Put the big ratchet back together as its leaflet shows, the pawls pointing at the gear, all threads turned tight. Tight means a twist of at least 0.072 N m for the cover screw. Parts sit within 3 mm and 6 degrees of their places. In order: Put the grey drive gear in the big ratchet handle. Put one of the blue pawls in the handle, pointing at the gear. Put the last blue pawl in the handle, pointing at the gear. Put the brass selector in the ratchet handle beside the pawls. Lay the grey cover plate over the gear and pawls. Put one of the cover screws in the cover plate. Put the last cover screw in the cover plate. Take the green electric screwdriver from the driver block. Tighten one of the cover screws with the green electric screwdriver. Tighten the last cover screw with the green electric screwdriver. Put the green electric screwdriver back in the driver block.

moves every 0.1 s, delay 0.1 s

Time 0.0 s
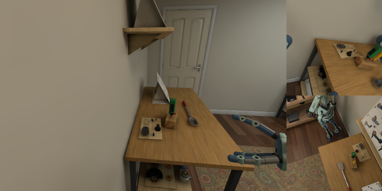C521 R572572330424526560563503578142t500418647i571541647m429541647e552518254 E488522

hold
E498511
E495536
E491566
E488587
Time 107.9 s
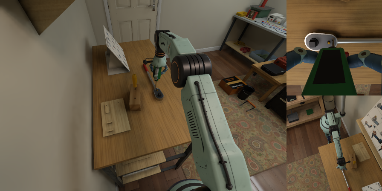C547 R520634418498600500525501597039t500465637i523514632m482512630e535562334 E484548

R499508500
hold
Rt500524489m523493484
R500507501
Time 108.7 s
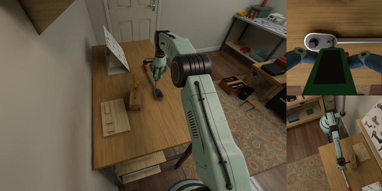C547 R520635418498600500525500597039t500465637i522515632m482511630e535562333 E484548

R500508500
hold
hold
hold
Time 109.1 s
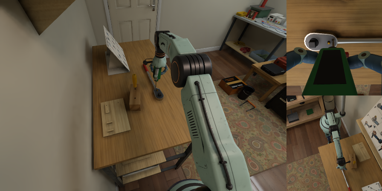C547 R520635418498600500525500597039t500465637i522515632m482511630e535562333 E484548

hold
hold
R499507501
R499508501
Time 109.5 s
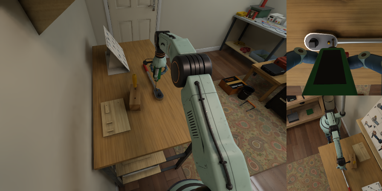C547 R520635418498600500525500597039t500466637i522515632m482511630e535562333 E484548

hold
Rt500526484i476482479
hold
hold
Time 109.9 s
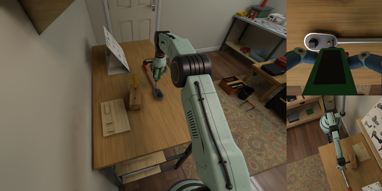C547 R520635418498600500525500597039t500465637i522515632m482511630e535562334 E484548

hold
hold
hold
R499507500
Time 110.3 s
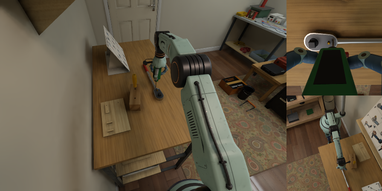C547 R520635418498600500525500597039t500465637i522515632m482511630e535562334 E484548

hold
R499508501
hold
hold
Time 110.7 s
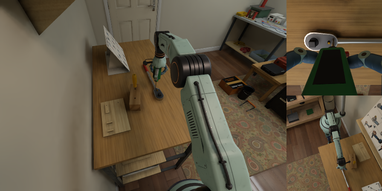C547 R520635418499600500524501597039t500465637i523515632m483512630e534562334 E484548

hold
hold
hold
R498508501501496501500t500526485i475481479m520487483
R498508501500489501500
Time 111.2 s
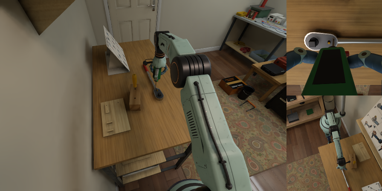C547 R520635418499600500523500597039t500465637i523515632m483512630e534562334 E484548

R499508501500486501500
R499507501500487501500
R499503501500492501500
R499497501
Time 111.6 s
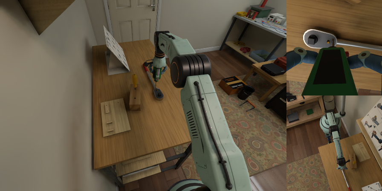C547 R520635418498600500505500600039t500465637i522515632m483511630e535562334 E484548

R500491501500501500500
R502486501500504500500
R506490501500509501500
R509496502500513501500
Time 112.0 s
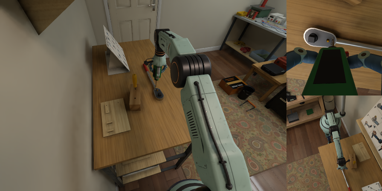C547 R521632419498600500508500600038t500465637i522515632m483511630e535562333 E484548

R510499502500514501500
R508499501500512500500
R505499500501507500500i476480477m521488482
hold
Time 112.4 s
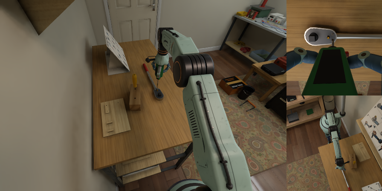C548 R524632419497600500525501597038t500465637i522515632m483511630e537562333 E484548

R500499500500500500500
hold
hold
hold
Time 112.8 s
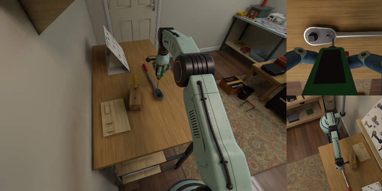C547 R524632419497600501527500596038t500465637i522515632m483511630e537561333 E484548

hold
R500500499
hold
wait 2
R502502500500500499500
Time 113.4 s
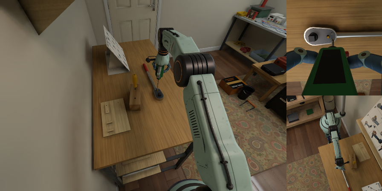C547 R524632419497600501527500596038t500465637i522515632m483511630e537561333 E484548

R502504500
R501505499499500499500
R501505499
R500505500
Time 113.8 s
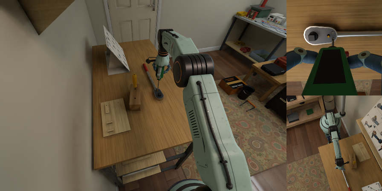C547 R525634419499600500527500596038t500465637i522515632m483511630e537562334 E484548

R500505500
Ri476479477
hold
R500505500
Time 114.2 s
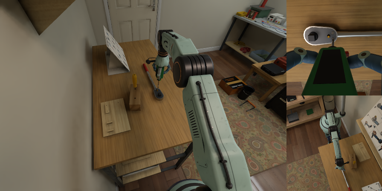C547 R525634419499600500527500596039t500465637i522515632m483511630e537563334 E484548

hold
hold
R500506500
hold
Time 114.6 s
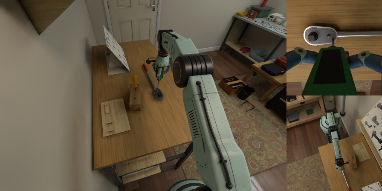C547 R525634419499600500527500596039t500465637i522515632m483511630e537562334 E484548

R500507500
R500508500
hold
hold
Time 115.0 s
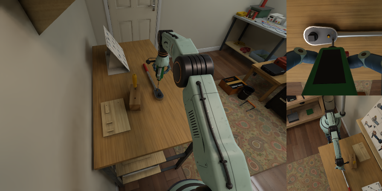C547 R525634419499600500527500596039t500465637i522515632m483511630e537562334 E484548

hold
hold
hold
R500508500
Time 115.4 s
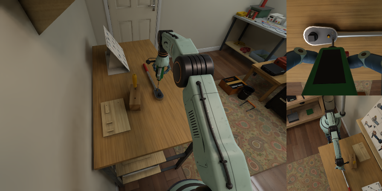C547 R525635419499600500527500596039t500465637i522515632m483511630e537562334 E484548

hold
Ri476478476
R500508501
hold
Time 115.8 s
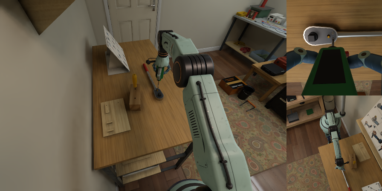C547 R525635419499600500527500596039t500465637i523515632m483511630e537562334 E484548

hold
R500508500
hold
hold
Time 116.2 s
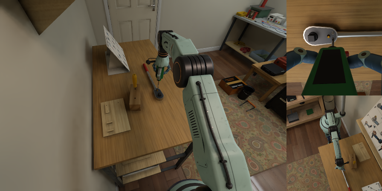C547 R525635419499600500527500596039t500465637i523515632m483511630e537563334 E484548

R500508500
hold
hold
R500508501
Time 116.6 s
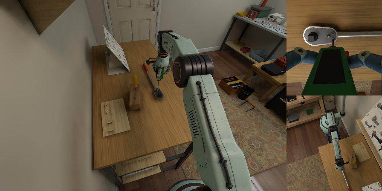C547 R525635419499600500527500596039t500465637i523515632m483511630e537562334 E484548

hold
R500508500
hold
Rt500526484i474483479m520487483
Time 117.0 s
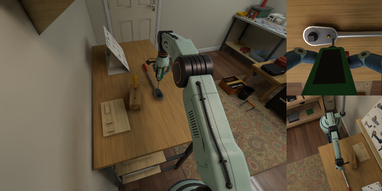C547 R525635419499600500526500596039t500465637i523515632m483511630e537563334 E484548

R500508500
hold
hold
hold
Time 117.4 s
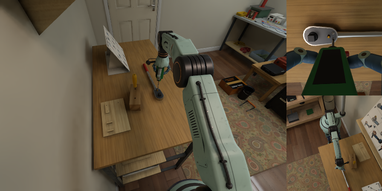C547 R525635419499600500526500597038t500465637i522515632m483512630e537563334 E484548

hold
hold
R499508501
hold
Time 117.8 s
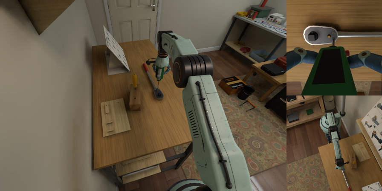C547 R525635419499600500525500597038t500465637i523515632m484512630e537563334 E484548

hold
hold
hold
hold
R499508501500496501500
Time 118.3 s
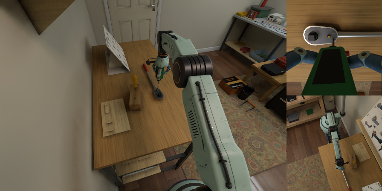C547 R525635419499600500525500597038t500465637i523515632m484512630e537563334 E484548

R499508501500489501500
R499508501500486500500
R499507501500486500500
R500503501500491500500
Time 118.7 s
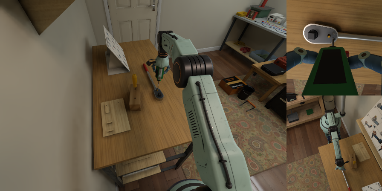C547 R525635420499600500510500600038t500466636i522515632m483511630e537563334 E484548

R500498501
R500491501
R500482500
R499473499502500500500
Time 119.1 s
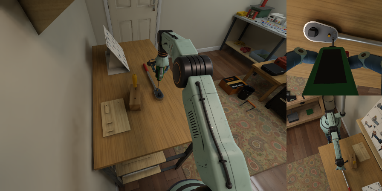C548 R525633419499600500505500600038t500466637i522515632m483511630e537563334 E484548

R498468497502501500500
R493470494501509500500
R489476491500517500500
R485483487499523500500
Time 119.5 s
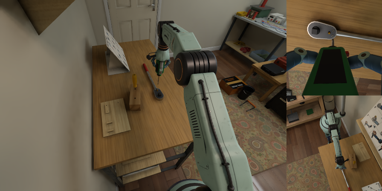C547 R523621418499600502514498599038t500466637i522515632m483511630e535556330 E484548

R483488485499527501500
R481491484499528501500
R481492483499528500500
R480494483499529500500i476481478m520487482
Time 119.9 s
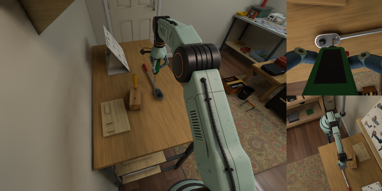C547 R516617412499600502546499589038t500466637i521515632m483511630e533550326 E484548

R480495483499529500500
R480497483499528500500
R480498483500528501500
R480499483500528501500
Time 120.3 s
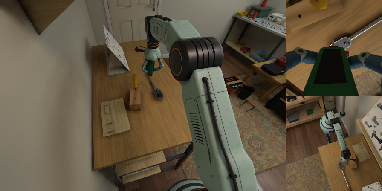C547 R508615405500600501579499562038t500466637i522515632m483511630e529544321 E484548

R480499483500528500500
R480500483500528500500
R480501483500529500500
R480502483500529500500
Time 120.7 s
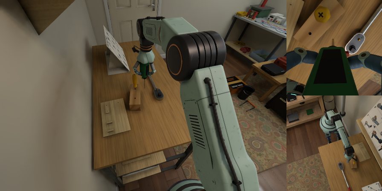C547 R498615397500600501598500518038t500466637i522515632m483511630e525538315 E484548

R481503483500528501500
R481504484500528501500
R481505484500527500500
R483506485500525500500
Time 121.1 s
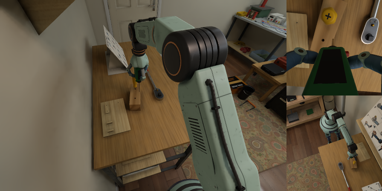C547 R491617390500600501598500481038t500466637i522515632m483511630e523535312 E484548

R485505487500522501500
R490507491500515501500
R494509495500509500500
R497507498t500525485i476480477m520488482
